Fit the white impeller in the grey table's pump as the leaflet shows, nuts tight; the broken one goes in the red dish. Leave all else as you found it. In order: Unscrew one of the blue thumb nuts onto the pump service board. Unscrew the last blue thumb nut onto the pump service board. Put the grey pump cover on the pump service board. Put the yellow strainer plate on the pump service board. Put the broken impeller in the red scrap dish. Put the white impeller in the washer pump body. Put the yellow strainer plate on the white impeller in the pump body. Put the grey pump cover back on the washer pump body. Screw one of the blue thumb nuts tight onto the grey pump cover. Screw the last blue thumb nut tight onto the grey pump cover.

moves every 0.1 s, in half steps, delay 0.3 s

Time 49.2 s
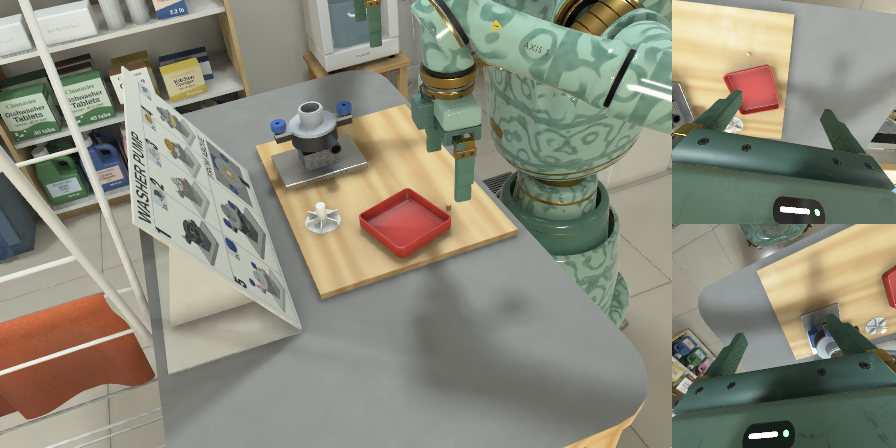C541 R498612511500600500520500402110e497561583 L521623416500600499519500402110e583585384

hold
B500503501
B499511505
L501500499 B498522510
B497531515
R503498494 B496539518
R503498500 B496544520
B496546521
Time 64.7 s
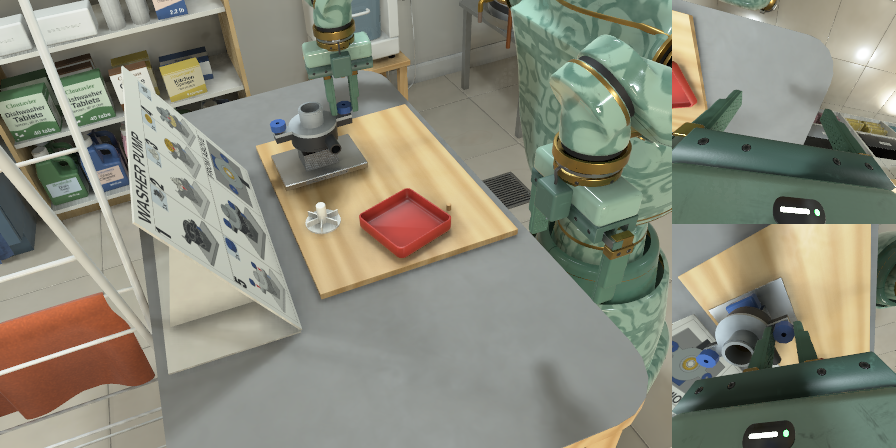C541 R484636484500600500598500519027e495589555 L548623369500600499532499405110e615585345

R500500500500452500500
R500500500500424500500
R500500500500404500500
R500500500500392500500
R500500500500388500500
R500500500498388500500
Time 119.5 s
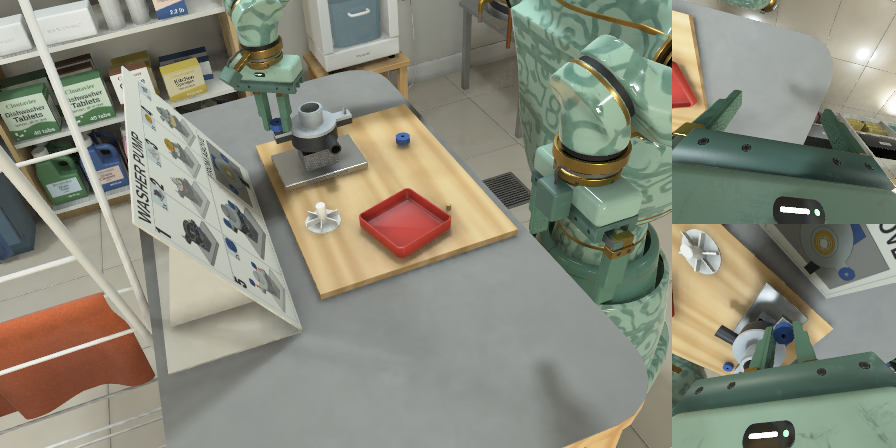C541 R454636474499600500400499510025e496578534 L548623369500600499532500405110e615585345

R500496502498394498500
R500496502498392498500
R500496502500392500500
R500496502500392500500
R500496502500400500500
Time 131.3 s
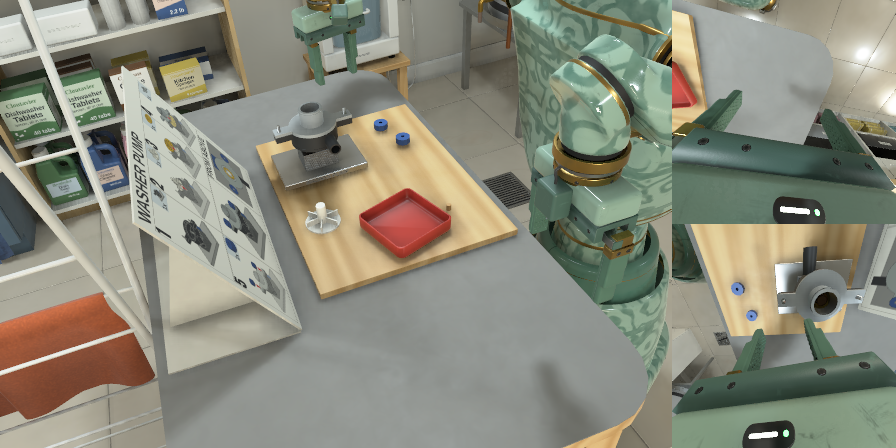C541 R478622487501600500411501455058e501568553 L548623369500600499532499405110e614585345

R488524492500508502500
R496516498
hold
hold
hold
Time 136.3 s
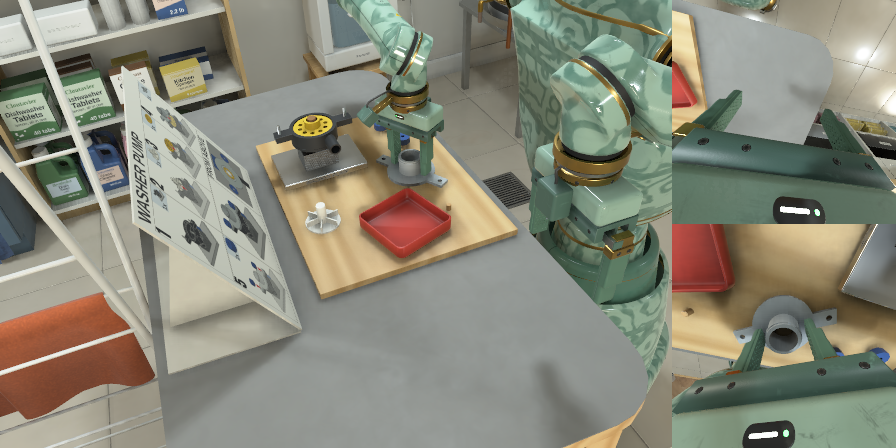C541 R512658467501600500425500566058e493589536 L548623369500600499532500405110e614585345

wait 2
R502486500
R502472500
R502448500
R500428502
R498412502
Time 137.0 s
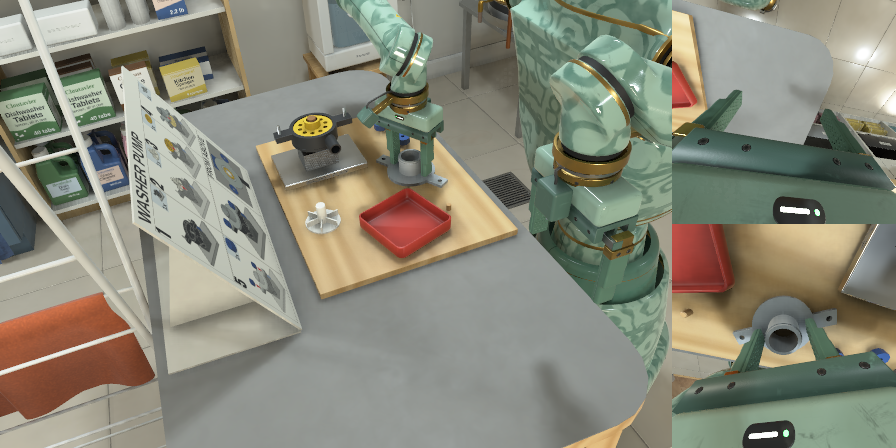C541 R512656467500600500425500566058e493587536 L548623369500600499532500405110e614585345

R492404504500500500497
R476410507
R458424512
R433446519
R415468525500500500494
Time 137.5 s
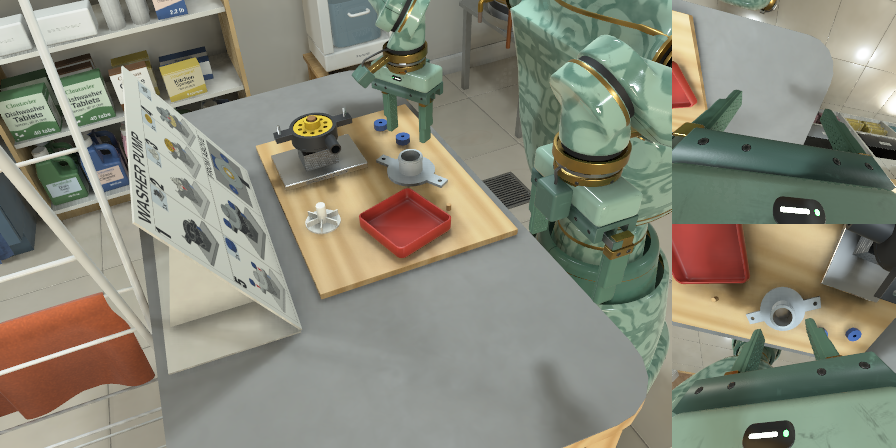C541 R510635468500600500425500566055e497575539 L548623369500600499532500405110e614585345

R407486528
R405496528500500500497
R403498528
R407502526
R425510523
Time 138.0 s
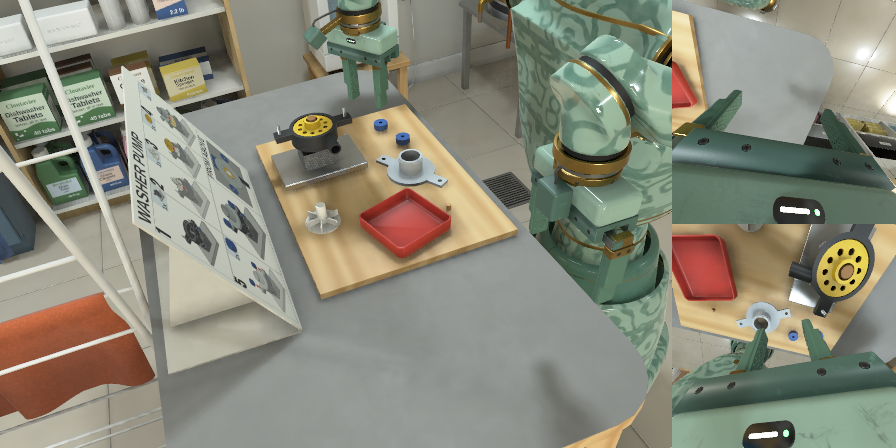C541 R490625473501600500425501566046e499571546 L548623369500600499532499405110e614585345

R445518518
R468522509
R486524503500500502497
R498514502500500502497
R502504502
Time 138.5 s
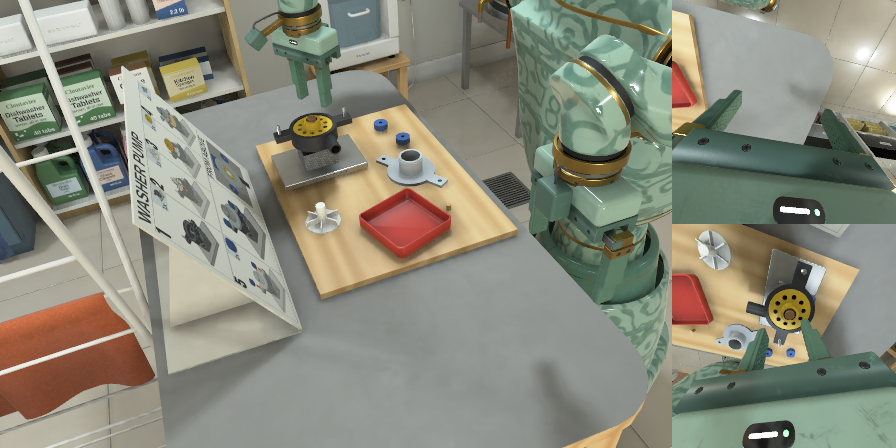C541 R470627479501600500425501566046e498574546 L548623369500600499532499405110e614585345

R502500500
hold
hold
hold
R500506500
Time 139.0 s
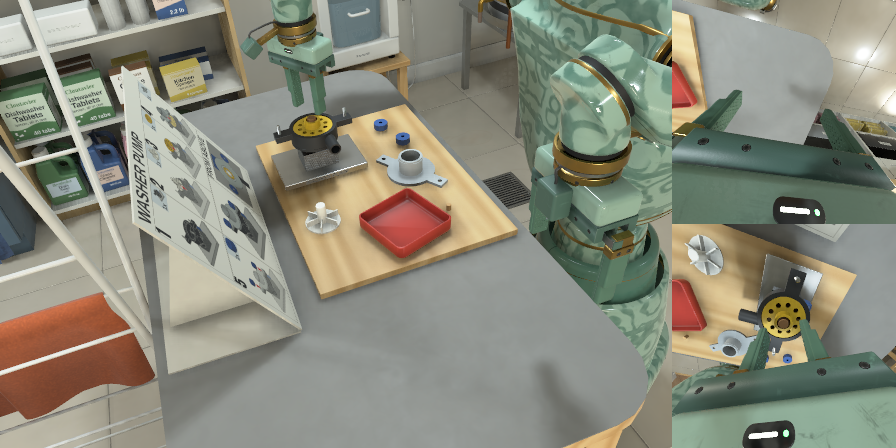C541 R469630479500600500425500566043e497575546 L548623369500600499532500405110e614585345

R500516500
R502528500
R502534500
R502530500
R500520500
R500508502
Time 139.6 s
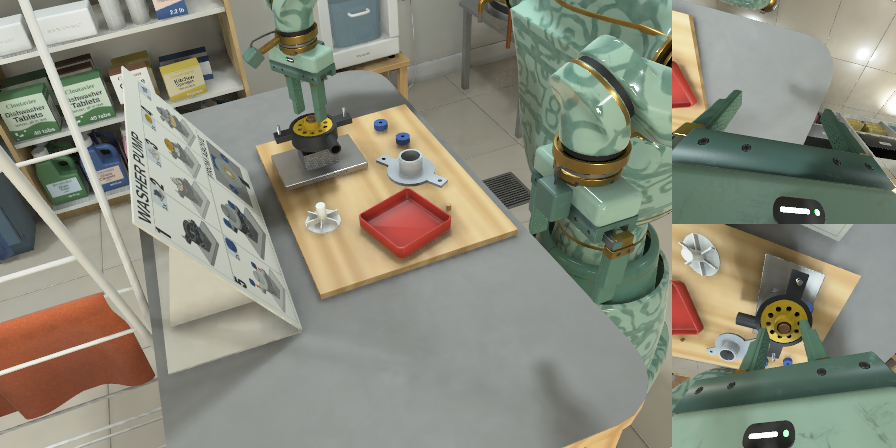C541 R469636479500600500425500566043e496578546 L548623369500600499532499405110e614585345

R502502502
R502500500
hold
R500498500500500500460
R500498500500500500460
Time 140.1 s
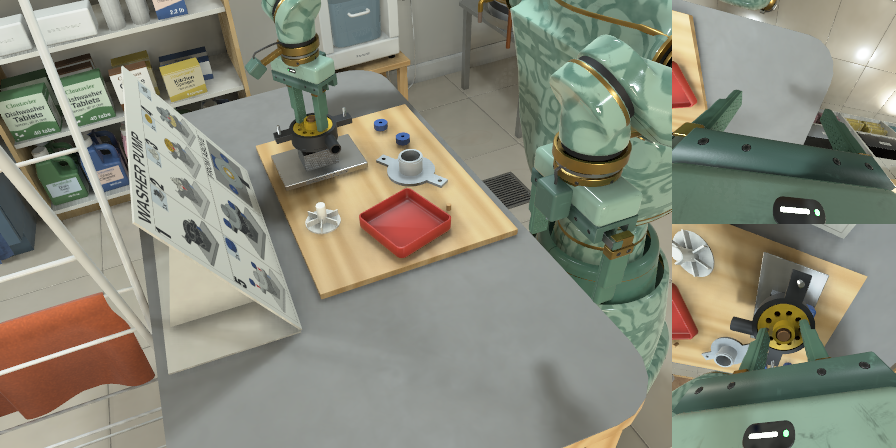C541 R469638479500600500425500566043e496579547 L548623369500600499532499405110e614585345

R502500500500500500460
R502500500
hold
hold
R500486502
R502470500
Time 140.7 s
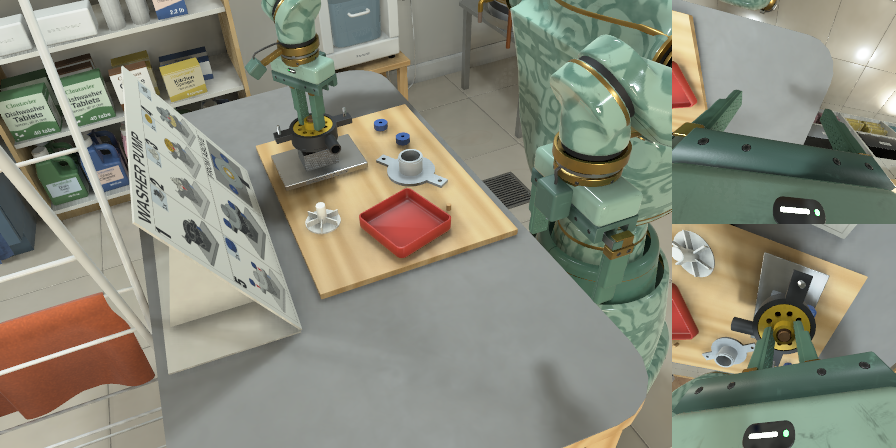C541 R469638479500600500425500566028e496579546 L548623369500600499532500405110e614585345

R504450496
R508440490
R523452475
R538472453
R551488434
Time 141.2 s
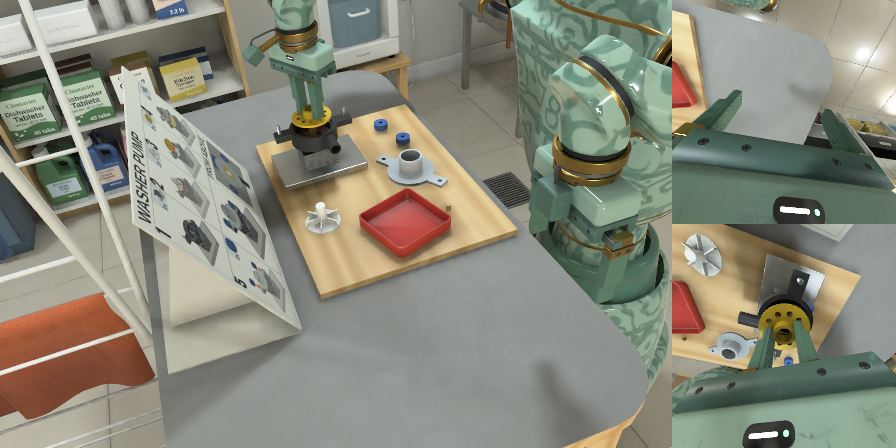C541 R470629478500600500425500566028e497574545 L548623369500600499532499405110e614585345

R561500420
R563516420
R559534426
R544562444
R529584461
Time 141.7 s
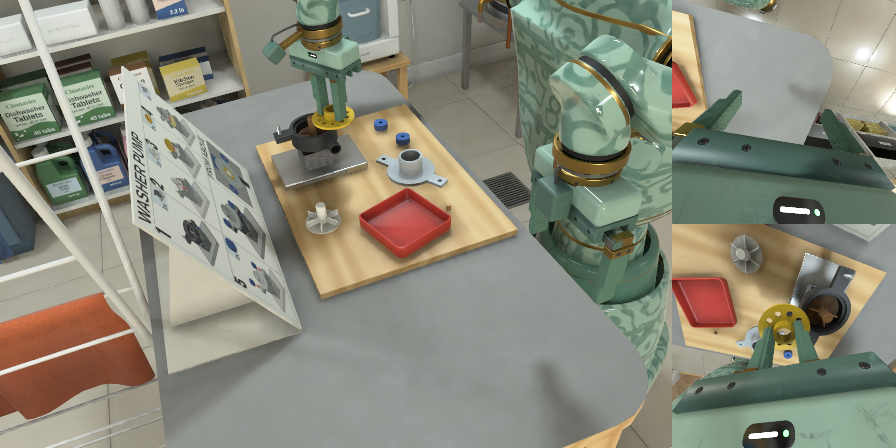C541 R483627461500600501425500566028e498572532 L548623369500600499532499405110e614585345

R515596481
R506598494
R502582502
R500562502
R500540502
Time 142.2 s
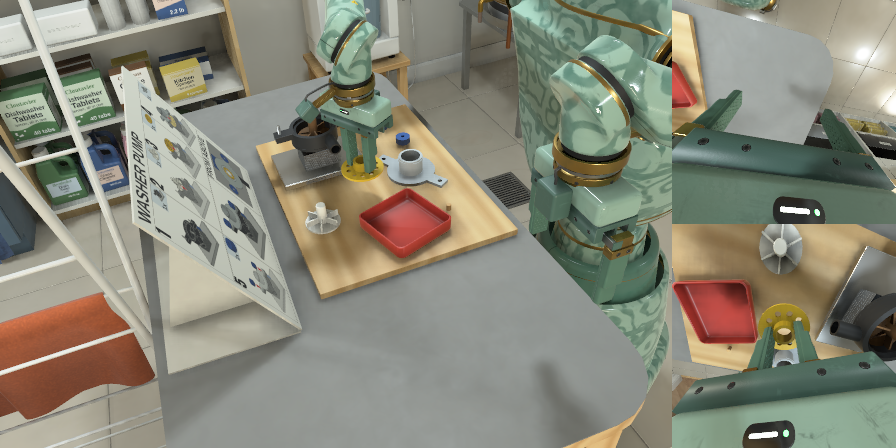C541 R490649451500600500425500566028e495585523 L548623369500600499531499405110e614585345

R500526502500500502516
R500512502
R502504500500500500500
hold
hold
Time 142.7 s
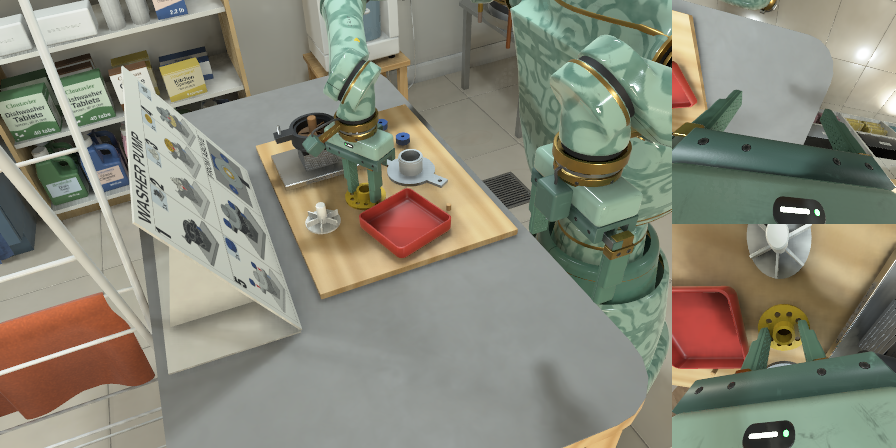C541 R490659452500600500425500566044e494591523 L548623369500600499532500405110e614585345

hold
R502488500
R502474500
R500448502
R500424502
R500408504
R496402510500500500497
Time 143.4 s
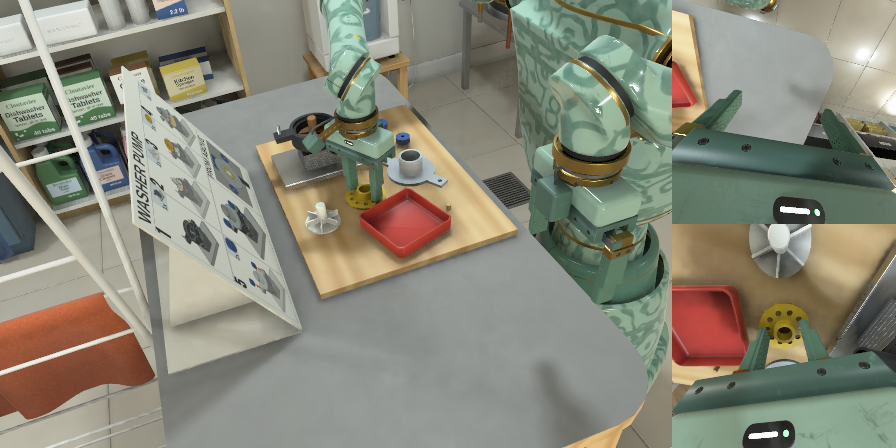C541 R490656452500600500425500566044e494588523 L548623369500600499532500405110e614585345

R483410523
R470424541500500498497
R456450560
R445472572500500500496
R439486578
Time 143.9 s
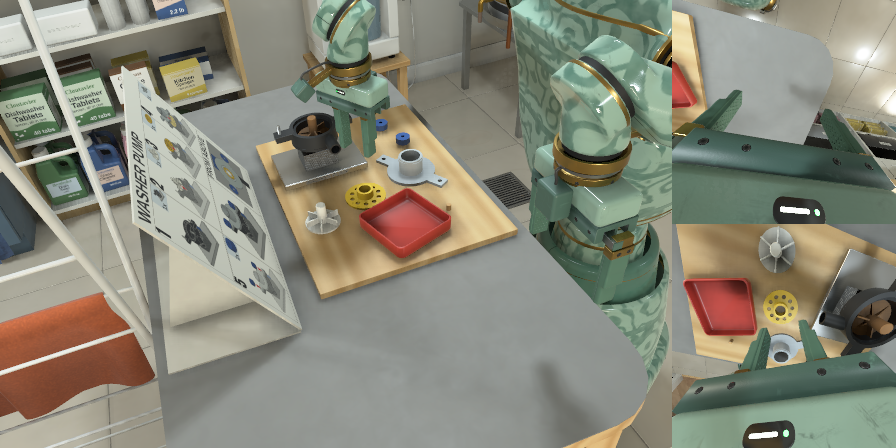C541 R488632455500600500425500566038e497574529 L548623369500600499532500405110e614585345

R441496578
R454506564
R466516547
R481522527
R492524512
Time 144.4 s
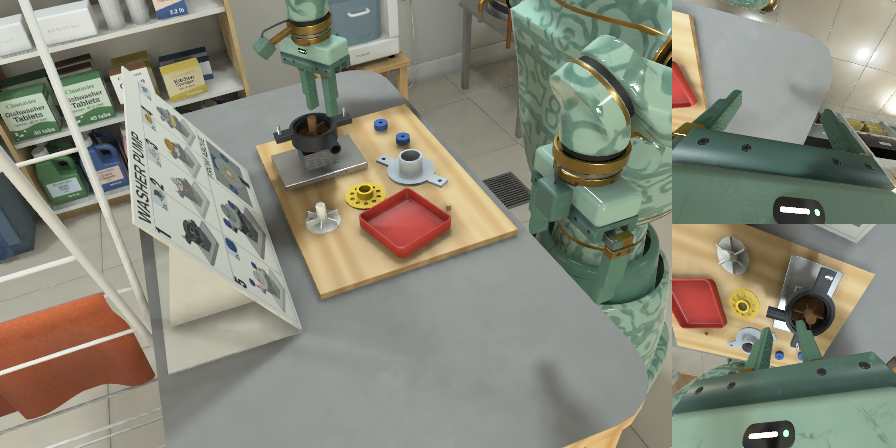C541 R473627474500600499425500566034e498573544 L548623369500600499532500405110e615585345

hold
R500504500
R502500500
hold
hold
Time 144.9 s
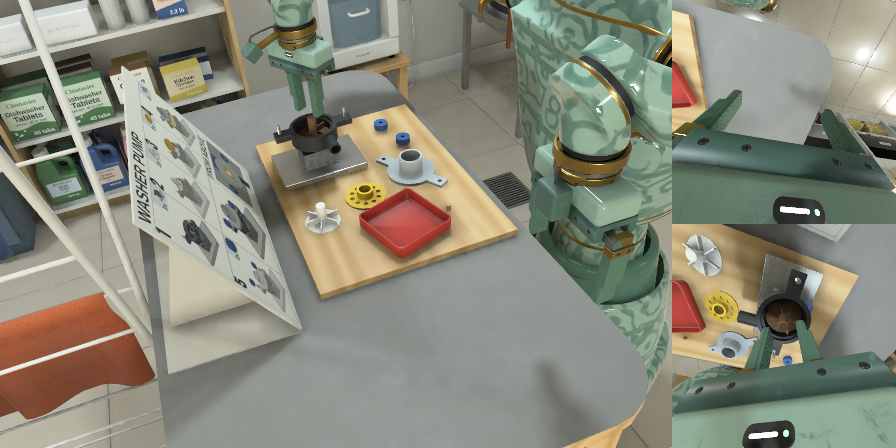C541 R469632479500600500425500566034e497576546 L548623369500600499532500405110e614585345

hold
R502506502
R502514502
R502524502
R502530500
R502528500
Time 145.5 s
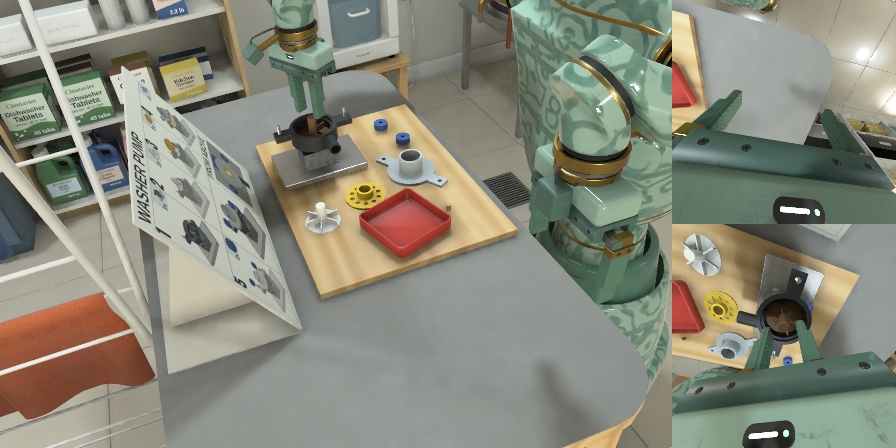C541 R469633480500600500425500566034e497576547 L548623369500600499532499405110e614585345

R502520500
hold
hold
hold
R500500500500500500466
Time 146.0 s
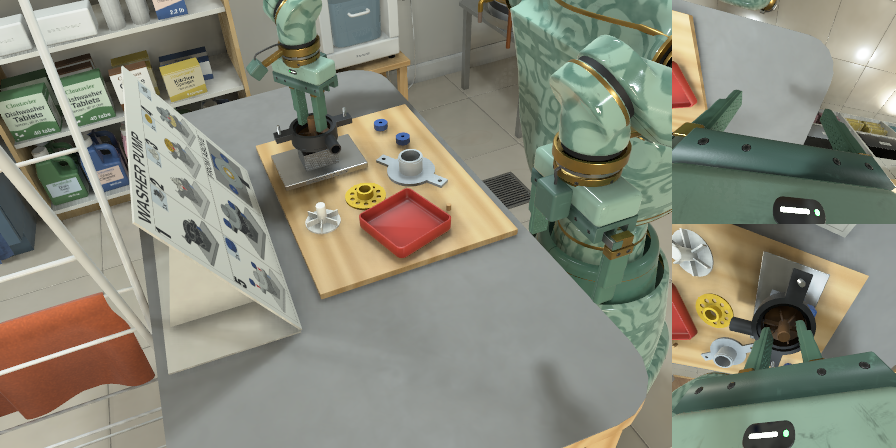C541 R469639479500600500425500566034e496580547 L548623369500600499532499405110e614585345

hold
hold
R502498500
hold
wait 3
R500486502
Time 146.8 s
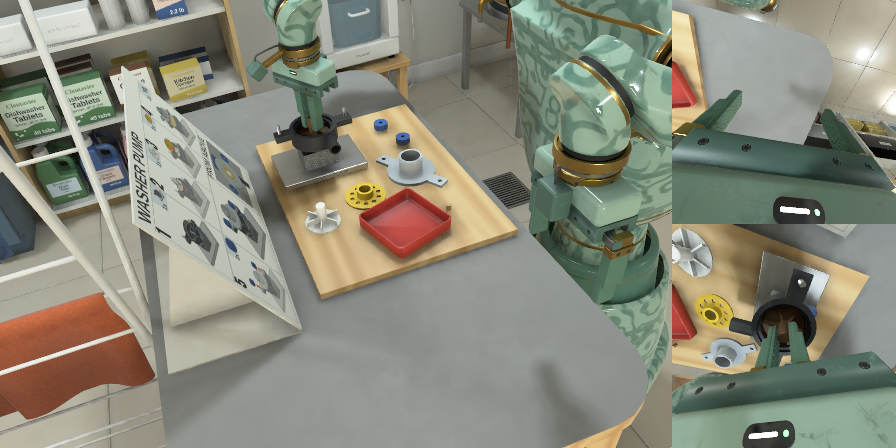C541 R469639479500600500425500566015e496580547 L548623369500600499532500405110e614585345

R502468500
R504444498
R508428492
R519434477
R532452459
R546476436
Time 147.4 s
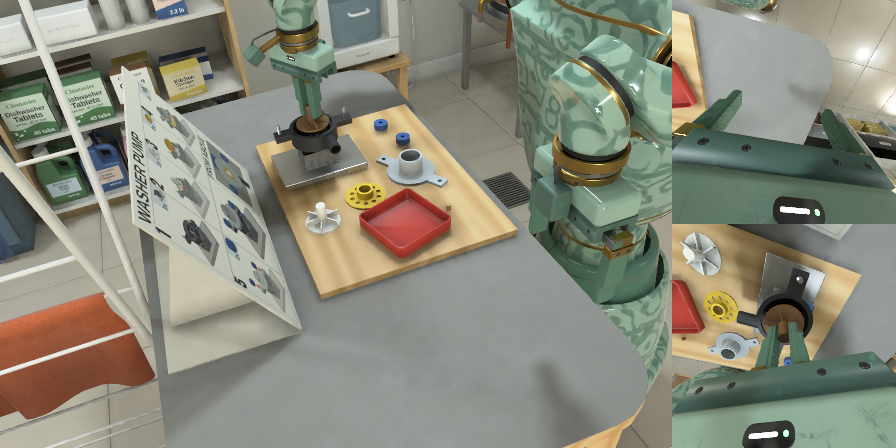C541 R470629479500600500425500566015e497574546 L548623369500600499532499405110e614585345

R559490420
R565498412
R567498412
R567500412
R567502412
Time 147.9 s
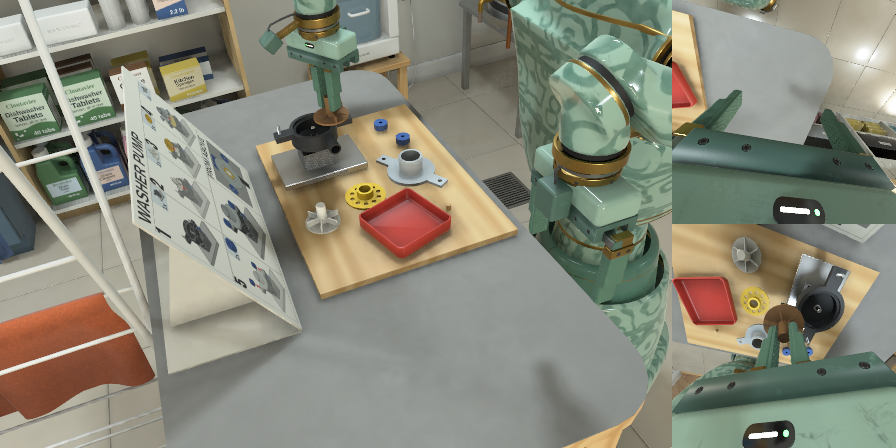C541 R483622461500600500425500566015e499570532 L548623369500600499532499405110e614585345

R565508412
R563518416
R553542430
R538566447
R521584469
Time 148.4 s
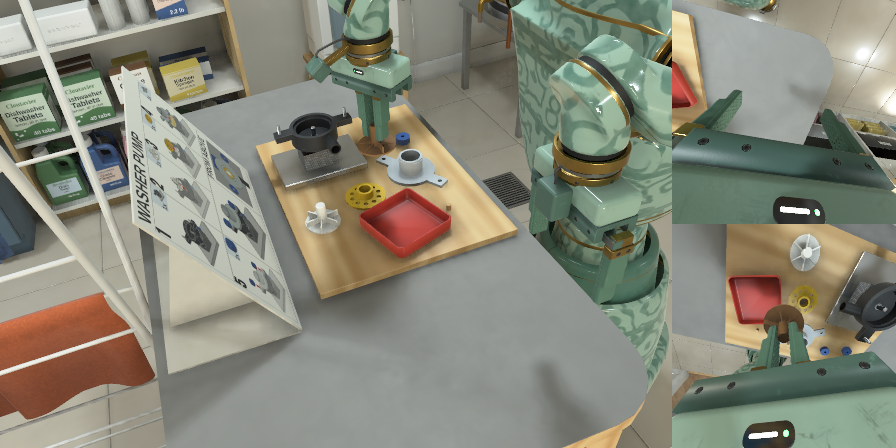C541 R500624438500600500425500566015e503571510 L548623369500600499532499405110e614585345

R511586486
R502568498
R500542502
R500518502
hold
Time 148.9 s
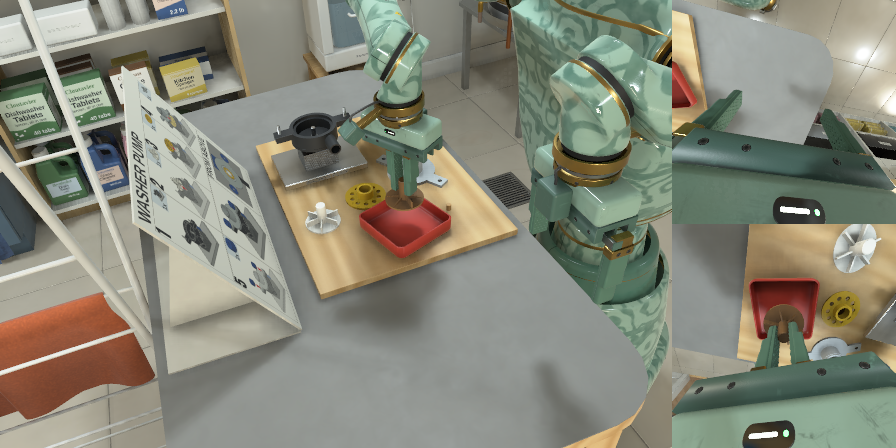C541 R506644430500600500425500566015e503582502 L548623369500600499532499405110e614585345

hold
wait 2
R500510500
R500520500
R498530500
R498532500
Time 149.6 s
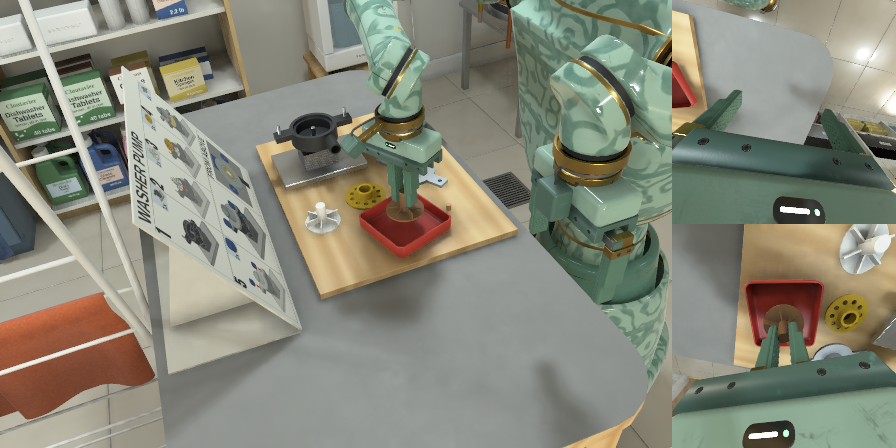C541 R506647430500600499425500566015e502584502 L548623369500600499532500405110e614585345

R500528500
R500520500500500500517
hold
hold
hold
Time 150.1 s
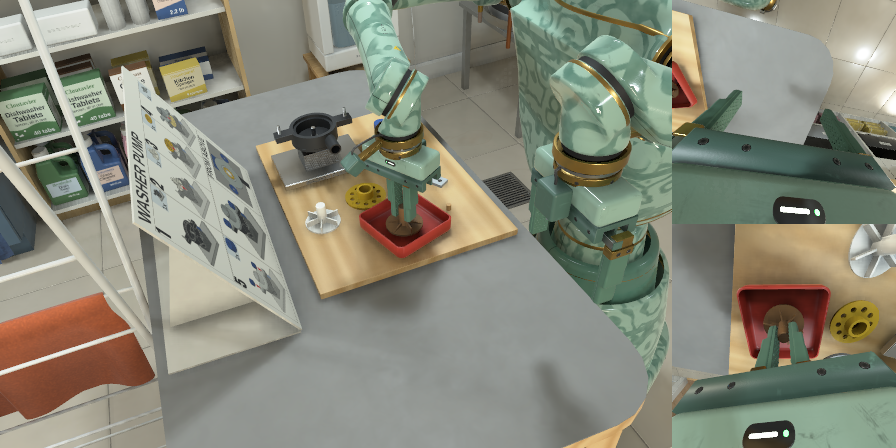C541 R506655429500600500425500566031e501589501 L548623369500600499532500405110e614585345

hold
hold
hold
R502500502
hold
R502498500
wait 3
R500488502
R502472502
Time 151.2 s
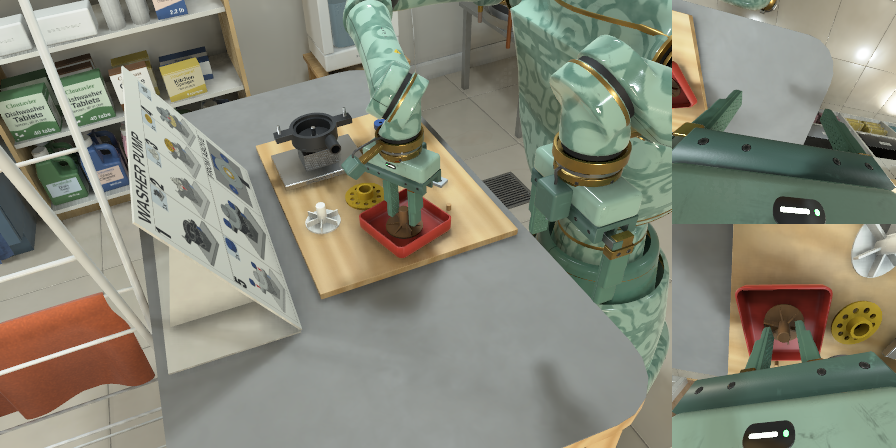C541 R506655429500600500425501566032e501589501 L548623369500600499532500405110e614585345

R502448500
R498428500
R490414504
R476412507
R456424512
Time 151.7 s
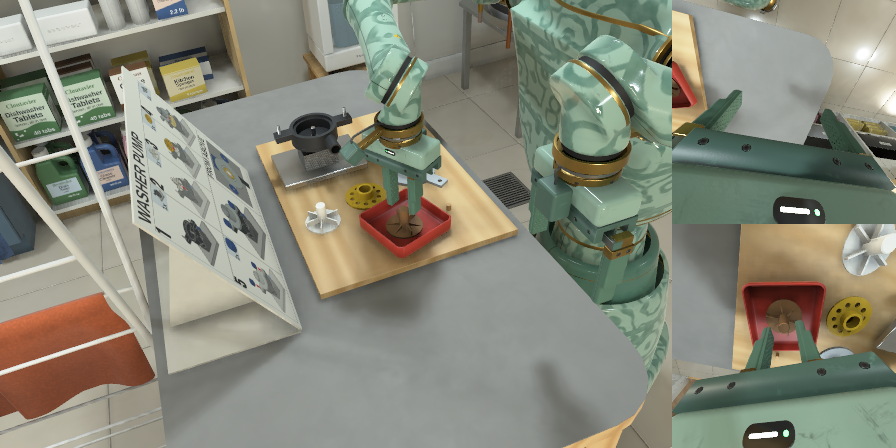C541 R506645429500600500425501566032e502583502 L548623369500600499532500405110e614585345

R437444516
R433468517
R435488516
R435502516
R431514517
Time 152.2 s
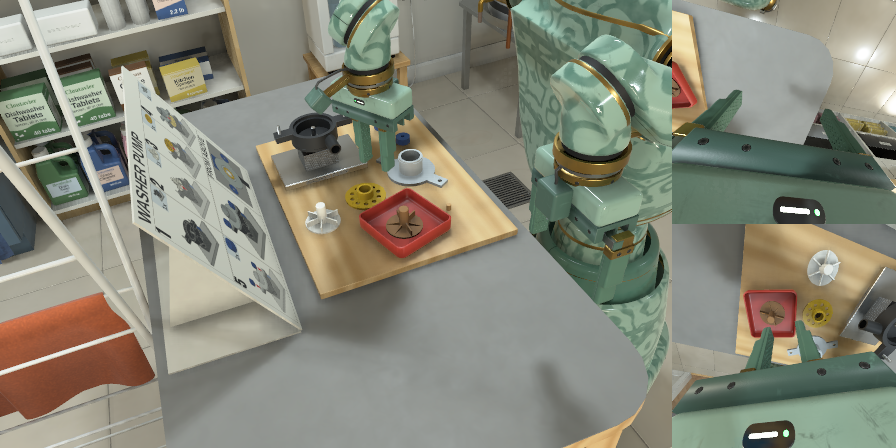C541 R493628433500600500425501566032e504574504 L548623369500600499532499405110e614585345

R433536517
R441558514
R460572508
R480574505
R494556504
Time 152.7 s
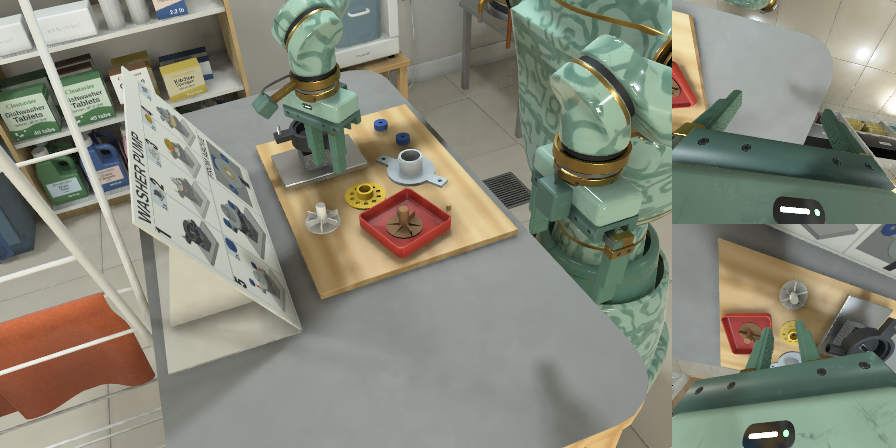C541 R475635437501600500425500566032e502580504 L548623369500600499532499405110e614585345

R500534502
R500514500
hold
hold
hold
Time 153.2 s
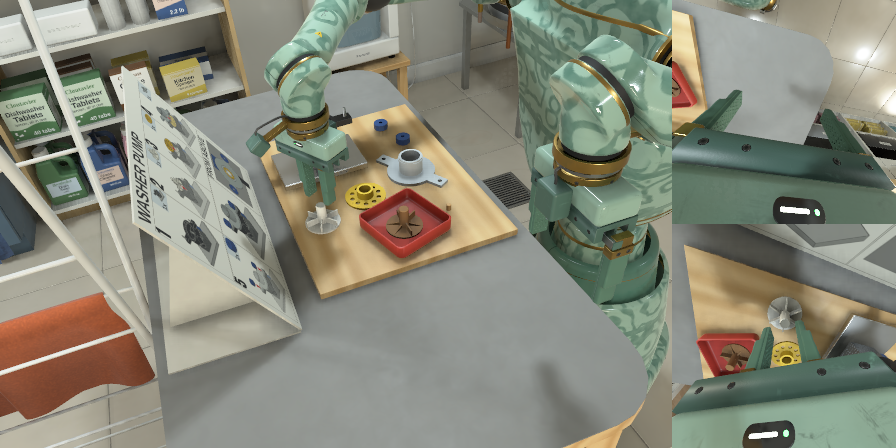C541 R473648437500600500425500566032e500587504 L548623369500600499532500405110e614585345

hold
R500506500
R498516500
R498526502
R498532502
R500528500
R502520500
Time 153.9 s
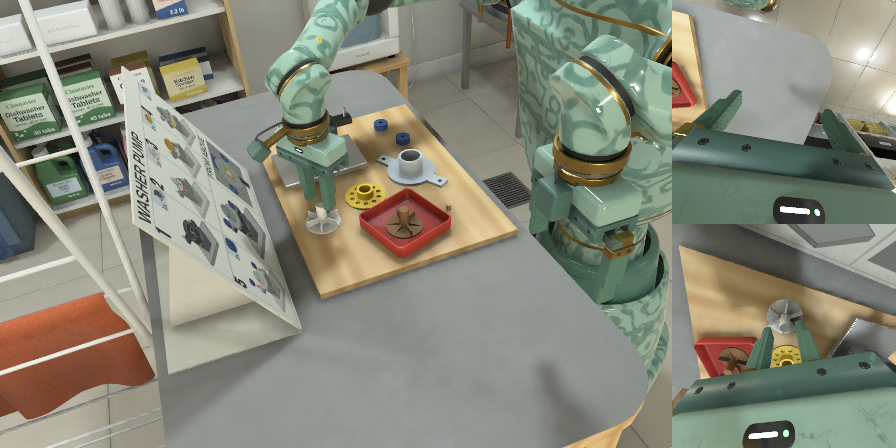C541 R472651437500600500425500566032e500589504 L548623369500600499532500405110e614585345

R502510500
hold
hold
R500498502500500500468
hold
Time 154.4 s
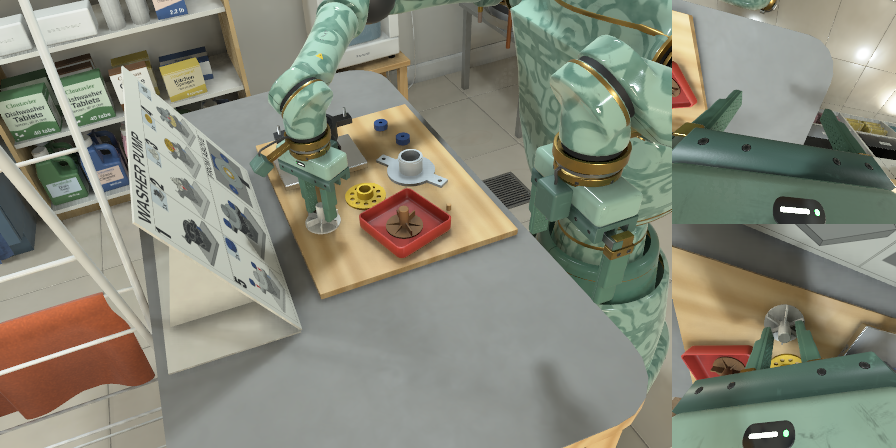C541 R472656437500600500425500566032e500592504 L548623369500600499532500405110e614585345

hold
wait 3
R502488500
R502472500
R502448500
R502426502
